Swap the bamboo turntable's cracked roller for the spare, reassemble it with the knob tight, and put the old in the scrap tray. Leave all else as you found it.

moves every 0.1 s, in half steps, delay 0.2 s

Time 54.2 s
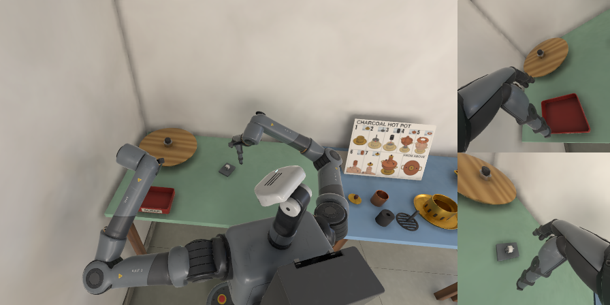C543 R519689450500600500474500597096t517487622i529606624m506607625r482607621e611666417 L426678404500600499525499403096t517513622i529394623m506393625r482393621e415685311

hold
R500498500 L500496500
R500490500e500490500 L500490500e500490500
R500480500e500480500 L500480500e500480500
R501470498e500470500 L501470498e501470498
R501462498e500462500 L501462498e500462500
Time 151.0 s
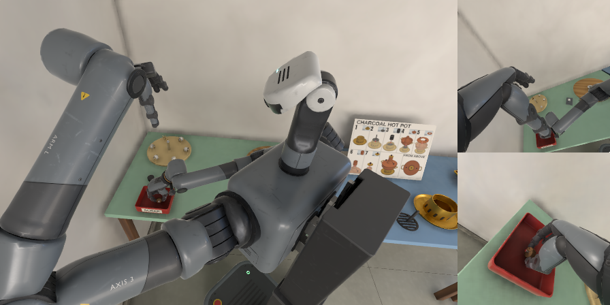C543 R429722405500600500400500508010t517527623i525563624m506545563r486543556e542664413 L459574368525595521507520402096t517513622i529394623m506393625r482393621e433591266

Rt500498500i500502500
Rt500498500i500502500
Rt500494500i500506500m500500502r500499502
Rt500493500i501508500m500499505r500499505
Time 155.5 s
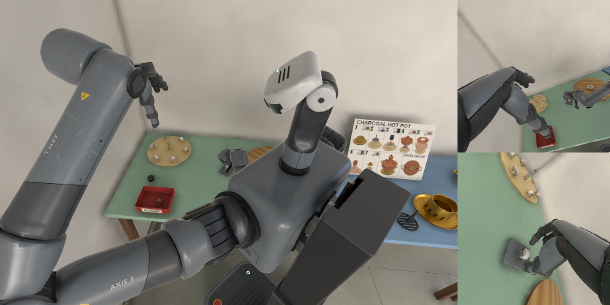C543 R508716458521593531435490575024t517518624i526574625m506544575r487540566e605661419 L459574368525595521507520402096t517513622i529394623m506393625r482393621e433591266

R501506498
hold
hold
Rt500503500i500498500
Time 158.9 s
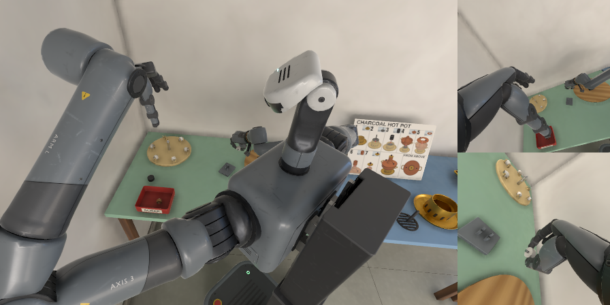C543 R524700476512593536416490554010t517527623i525562625m506545563r486543556e623638425 L460574368525595521507520402096t517513622i529394623m506393625r482393621e433592266

R557498562499472502500
R545500548499478502500
R530500532500484500500
R514500514
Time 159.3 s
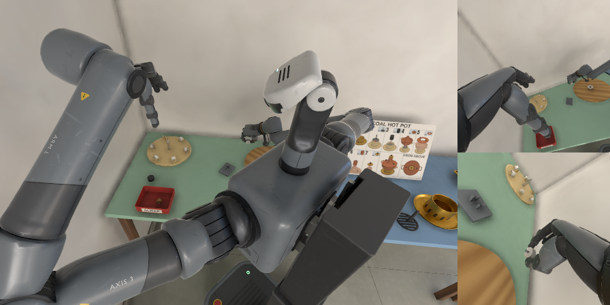C543 R537699490503593537406490533010t517527623i525562625m506545563r486543556e629620426 L459574368525594521507520402096t517513622i529394623m506393625r482393621e433592266

R503498503500498500500
R500500500
hold
B501500501
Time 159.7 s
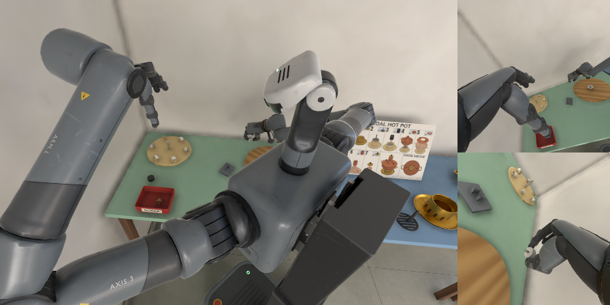C543 R540699493501593537405490528010t517527623i525562625m506545563r486543556e629615427 L459574368525595521507520402096t517513622i529394623m506393625r482393621e433591266

B507500508
R500500500 B517500523
R495500502 B530501540
L489504506 B541502555
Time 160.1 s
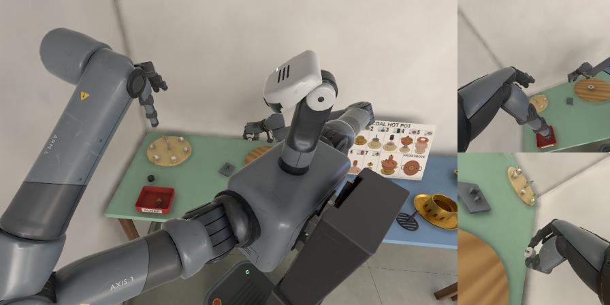C543 R537699494500593537404489527010t517527623i525562625m506545563r486543556e628615428 L458574368524595522508520402096t517513622i529394623m506393625r482393621e432591266

R490504504 B550503564
R493504501 L488504502 B554504569
R496500499 L497500497 B556504571
R500498496500498500500 B555504568
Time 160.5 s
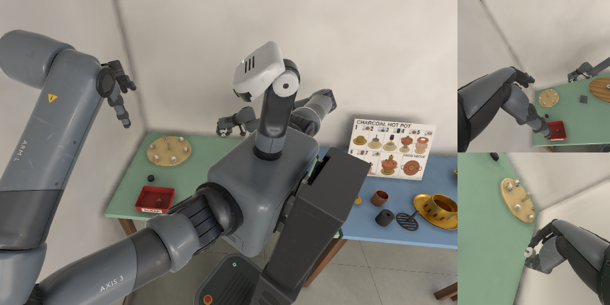C543 R495700503494593537401489511010t517527623i525562625m506545563r486543556e600615451 L438574366521595525524520405096t517513622i529394623m506393625r482393621e431592261

B550503561
B543502552
B533502540
R506496500 B521501526
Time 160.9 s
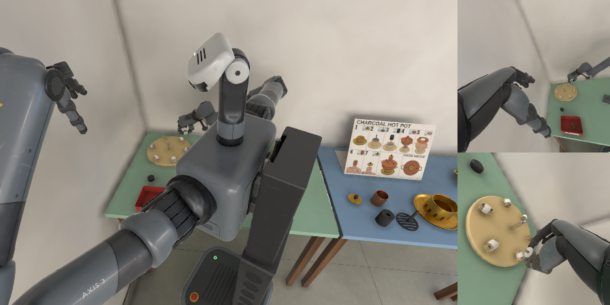C543 R443700504487593535401490490010t517527623i525562625m506545563r486543556e555615475 L415574358515594529543520412096t517513622i529394623m506393625r482393621e429592254

L510498497 B508501510
R511494500 L512496498
R509496499
L504498501
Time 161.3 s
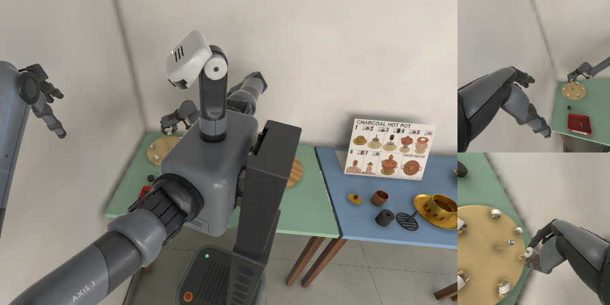C543 R426700502485593534402490483010t517527623i525562625m506545563r486543556e535615482 L408574355514594530548520415096t517513622i529394623m506393625r482393621e429592251

R496502500500502500500
R496502500
hold
hold
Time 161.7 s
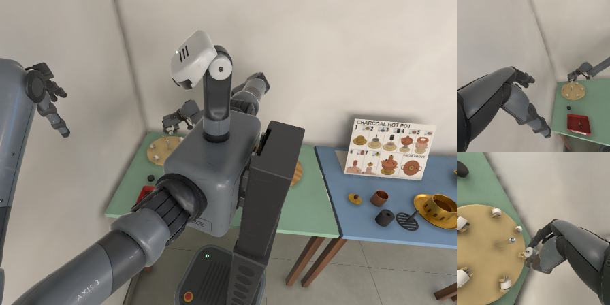C543 R427699502485593534402489484010t517527623i525562625m506545563r486543556e536615481 L409574355513595530548520415096t517513622i529394623m506393625r482393621e429591252

hold
hold
R483500515 B500500500
R466500531
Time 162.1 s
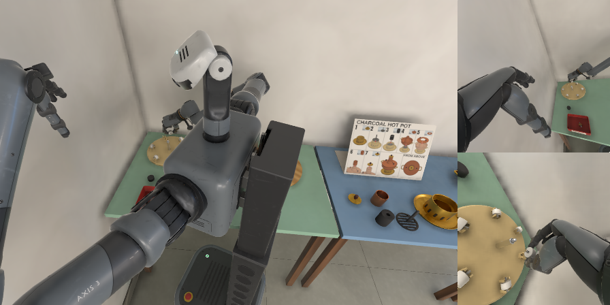C543 R428699502484593534402489484010t517527623i525562625m506545563r486543556e536615481 L409574355513595530548520415096t517513622i529394623m506393625r482393621e429591252

R448504548
R443516555500498500500
R452540543
R472560526
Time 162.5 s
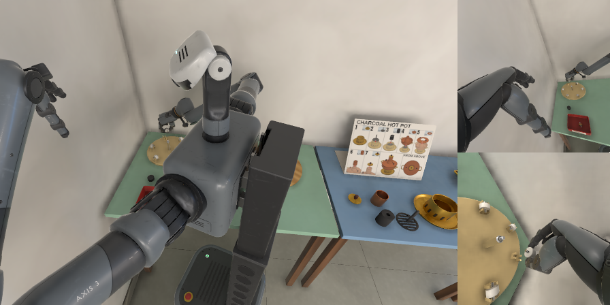C543 R419701509484593534402489484010t517527623i525562625m506545563r486543556e530616483 L409574355513595530548520415096t517513622i529394623m506393625r482393621e429592252

R489558511
R499540504
R500520500
R501506498
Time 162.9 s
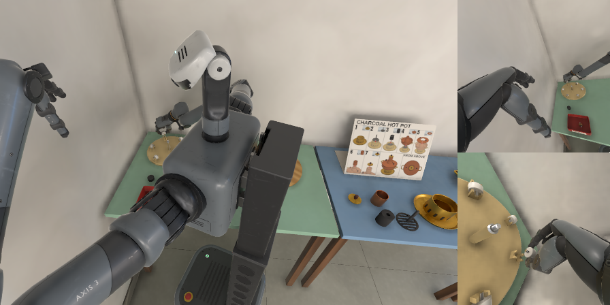C543 R414712515484593534402490483010t517527623i525562625m506545563r486543556e520625484 L409574355513595530548520415096t517513622i529394623m506393625r482393621e429592252

hold
hold
R502516501500498500500
R501530503
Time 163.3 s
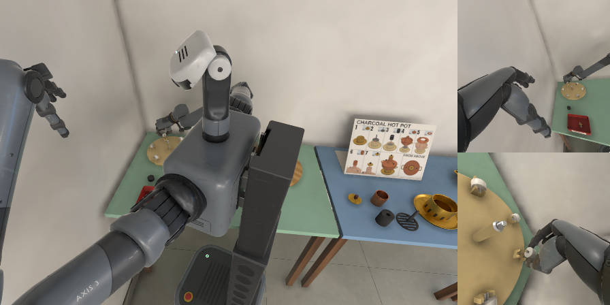C543 R414713514484593534402490483010t517527623i525562625m506545563r486543556e520627483 L409574355513595530548520415096t517513622i529394623m506393625r482393621e429591252

R501532503500498500500
R502526501
R503514499
R501504498
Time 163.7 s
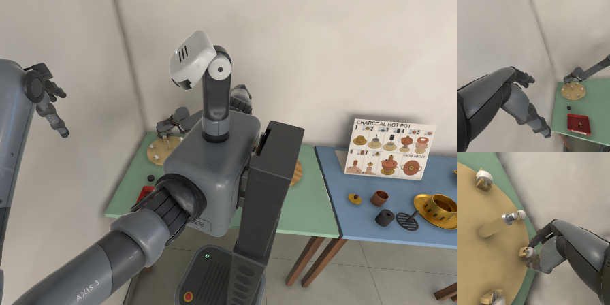C543 R414719515484593534402490482010t517527623i525562625m506545563r486543556e518630483 L409574355513595530548520415096t517513622i529394623m506393625r482393621e429591252

hold
hold
Rt501506499i499494498
Rt501502500i500498500
Rt500499500i500501500
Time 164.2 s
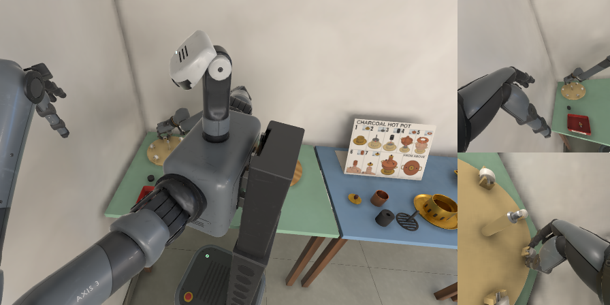C543 R414720515484593534402490482010t517528623i525563625m506545563r486543556e518632482 L409574355513595530548520415096t517513622i529394623m506393625r482393621e429591252

Rt500499500i500501500
Rt500498500i500502500
R499500502t500498500i500502500
Rt501494500i501507500m500499502r500499502
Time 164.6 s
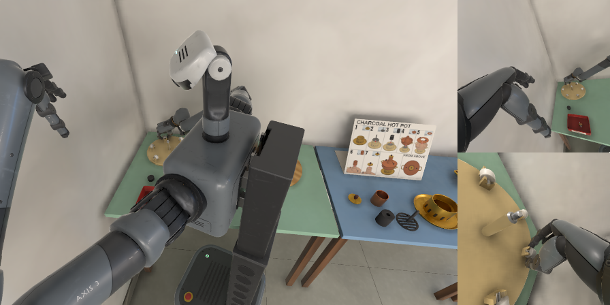C543 R414720514484593534402490482012t516526624i525564625m506545563r486543556e518632482 L409574355513595530548520415096t517513622i529394623m506393625r482393621e429592252

Rt500491500i501510500m500499505r500499505
Rt500493500m500500506r500499505
Rm500500506r500499506
Rt500499500m500500506r500499505
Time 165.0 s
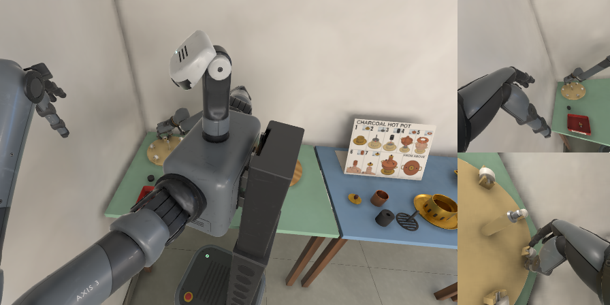C543 R414720515484593534402490482020t517521624i526570625m506544565r487542558e518632482 L409574355513595530548520415096t517513622i529394623m506393625r482393621e429591252

Rm500499505r500499504
Rr500500503
hold
R500494500m500500501r500500501
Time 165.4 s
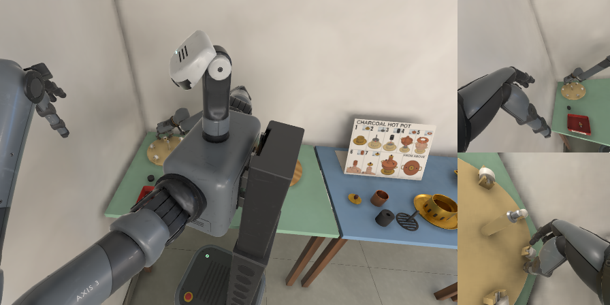C543 R414720515484593534402490482026t516517624i526575625m506544573r487540565e518632482 L409574355513595530548520415096t517513622i529394623m506393625r482393621e429591252

R500480500
R501462498
R501440498
R501422498
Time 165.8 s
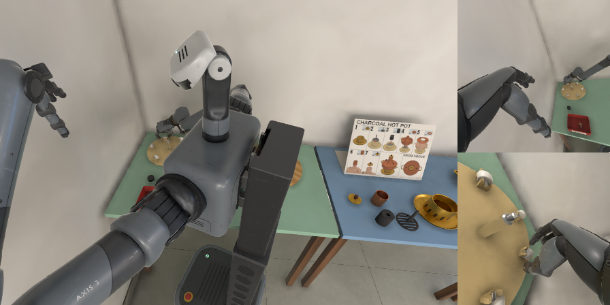C543 R414717515484593534402490482025t516517624i526575625m506544575r487540567e519630483 L409574355513595530548520415096t517513622i529394623m506393625r482393621e429591252

R504414489494506498500
R509418478489512496500
R515446463483518493500
R520474450478522491500
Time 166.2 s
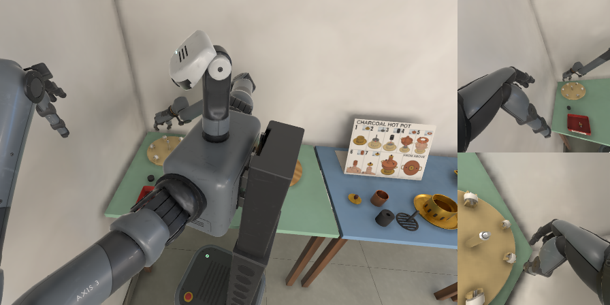C543 R415701513486594532402490485025t516517624i526575625m506544575r487540567e522618485 L409574355513595530548520415096t517513622i529394623m506393625r482393621e429591252

R524494445473526491500
R524500447474526494500
R523502449474526494500
R521500453476524497500
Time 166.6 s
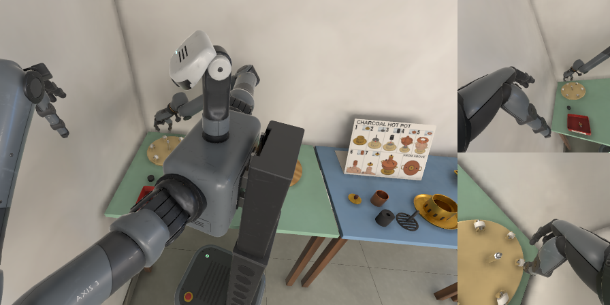C543 R420695502495598517400495503025t516517624i526575625m506544575r487540567e525609485 L409574355513595530548520415096t517513622i529394623m506393625r482393621e429591252

R517498464481518499500
R512500475488514497500
R505500487
hold
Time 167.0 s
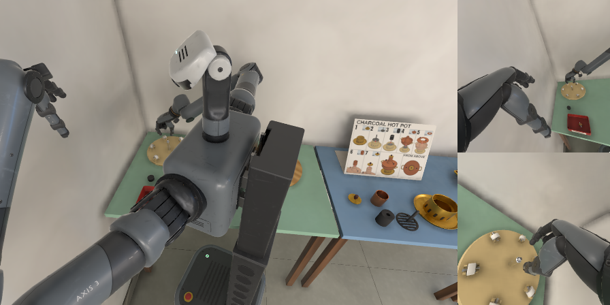C543 R424695493499600502402499520025t516517624i526575625m506544575r487540567e528606484 L409574355513595530548520415096t517513622i529394623m506393625r482393621e429591252

hold
hold
R500500500497500501500t500497501i500505501m500500504
Rt500488501i501515501m500506522
R500500500500500500500t500478500i502523500m500529543
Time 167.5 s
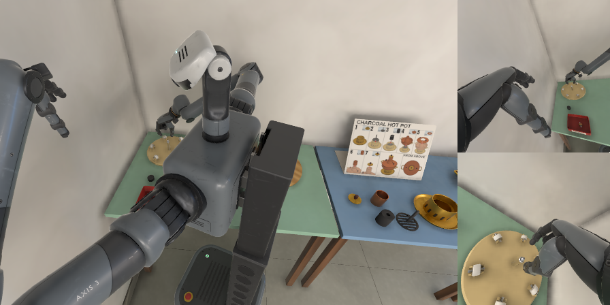C543 R424696491500600501402500521026t516517624i526575625m506544575r487540567e528606484 L409574355513595530548520415096t517513622i529394623m506393625r482393621e429591252

Rt501475497i502522498m500554543
R500500500t501481497i501515498m500552527
Ri501509498m500538508
Rm500518500
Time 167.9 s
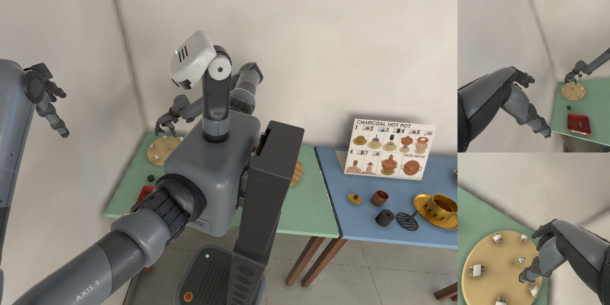C543 R424696491500600500402500522079t517494623i528600625m506580622r487540567e528606484 L409574355513595530548520415096t517513622i529394623m506393625r482393621e429591252

Rm500508499
hold
R504500500t500510502i500496501m500497500
R519504497t500516502i499491501m500490500
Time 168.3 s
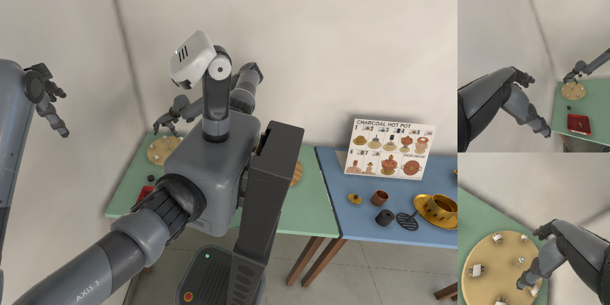C543 R424696492500600500402500522096t517488622i529605624m506607625r487540567e528606484 L409574355513595530548520415096t517513622i529394623m506393625r482393621e429591252

R536510497t500517501i499489500m500488500
R551514497t500512500i499491499m500488500
R554516494t500504500i499492499m500488500
R546514493t499503500i500495500m500494500
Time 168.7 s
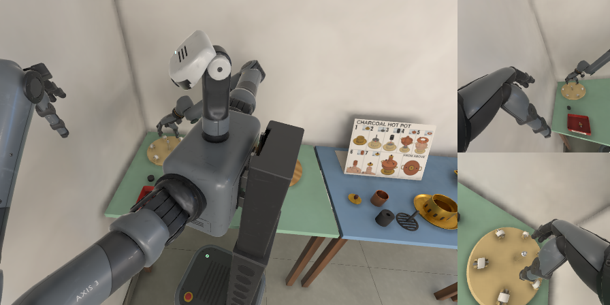C543 R430697491500600500402500522075t517504624i528593625m506597625r487540567e530603483 L409574355513595530548520415096t517513622i529394623m506393625r482393621e429591252

R530510495i499495500m500495500
R513504499t500504500i500500501m500501500
R504502500t501511499i500497500m500497499r500500498
Rt500501500i500498500m500497500r500499500
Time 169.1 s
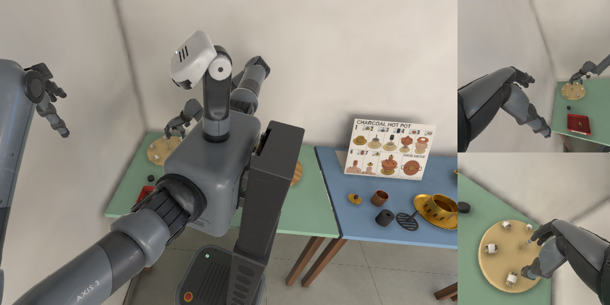C543 R438700490500600500402500522063t517508624i527587625m506588625r487540567e534598482 L409574355513595530548520415096t517513622i529394623m506393625r482393621e429591252

Rt500506500i500495500m500495500r500500499
Rt499495500i500500499m500499500r500500501 B499500498
Rt500496500i500501500 B494500491
Ri500501500m500501500 B485500478
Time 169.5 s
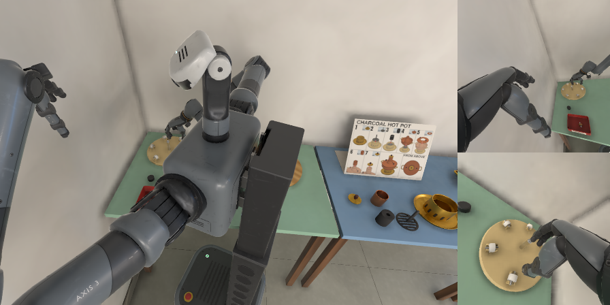C543 R438700490500600500402500522054t517513624i527584625m506584624r487540566e534598482 L409574355513595530548520415096t517513622i529394623m506393625r482393621e429591252

R504498500 B476501463
R509496499 B467501451
L511496500 B460502442
R504498500 B454503435
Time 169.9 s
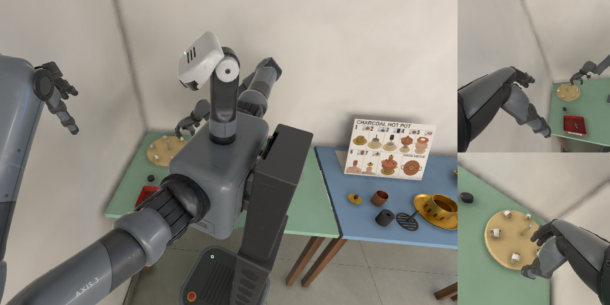C543 R456700492501600500404501529059t517509624i527585625m506585624r487540567e547598477 L415574360516594529541520411096t517513622i529394623m506393625r482393621e428592254

B451503428
R503498499 L501500498 B448504426
B448504426
B450504427
